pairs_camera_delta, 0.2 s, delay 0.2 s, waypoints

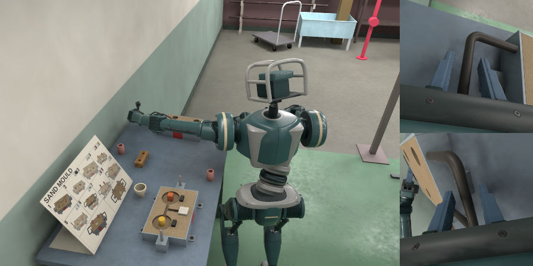R 94 -10 1865, -79 34 51, 54 78 31, 35. L -310 -83 1967, 32 6 95, 95 2 -32, 35. Base. Camera 1067, 1 -83 -56

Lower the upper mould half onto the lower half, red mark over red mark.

R: position x=+0 y=-1 z=+0 rotation rx=-0.3 ry=+0.1 rz=+0.1 grip=-35 | L: position x=-1 y=-1 z=+0 rotation rx=+0.0 ry=+0.4 rz=+0.3 grip=-35 | base forward=+0 left=+0 turn_left=+0.0
